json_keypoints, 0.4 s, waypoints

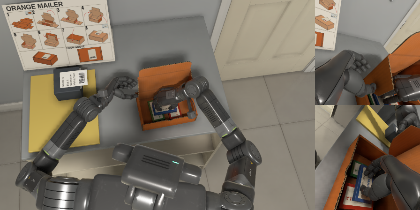R 460 -24 848, 7 2 -100, -9 100 1, 26, tips 15 26 124, 21 67 125, 4 68 125, -13 70 121, -27 71 110. L 486 109 940, 19 -86 -47, -98 -22 1, 39, tips 15 -19 124, 21 -73 125, 4 -73 125, -12 -74 121, -28 -76 109. Base. Camera -80 -13 2048, 42 2 -91, 10 -100 2
{"right": {"points": [451.4, -26.7, 967.2, 462.5, -47.4, 847.2, 458.3, -1.1, 847.9], "thumb": [14.5, 26.3, 123.9], "index": [21.1, 67.4, 125.0], "middle": [3.7, 68.1, 125.0], "ring": [-12.6, 69.6, 121.1], "little": [-27.0, 71.0, 109.6]}, "left": {"points": [463.6, 212.3, 996.8, 457.5, 102.5, 940.6, 515.1, 115.5, 939.9], "thumb": [14.7, -18.7, 124.4], "index": [21.2, -72.7, 125.5], "middle": [4.1, -72.7, 125.4], "ring": [-12.3, -73.6, 121.5], "little": [-27.6, -76.1, 109.5]}, "base": [0.0, 0.0, 0.000]}

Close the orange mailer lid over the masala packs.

{"right": {"points": [450.8, -27.9, 957.7, 461.0, -49.0, 837.7, 456.7, -2.5, 838.3], "thumb": [15.5, 26.3, 123.8], "index": [21.1, 67.6, 125.0], "middle": [3.7, 68.3, 124.9], "ring": [-12.6, 70.2, 121.1], "little": [-27.0, 71.2, 109.6]}, "left": {"points": [481.4, 192.0, 1014.2, 475.1, 83.7, 957.9, 520.7, 91.1, 957.4], "thumb": [15.3, -25.0, 124.3], "index": [20.7, -68.6, 125.5], "middle": [4.1, -64.7, 125.3], "ring": [-12.3, -65.6, 121.5], "little": [-27.6, -69.3, 109.5]}, "base": [0.0, 0.1, 0.000]}
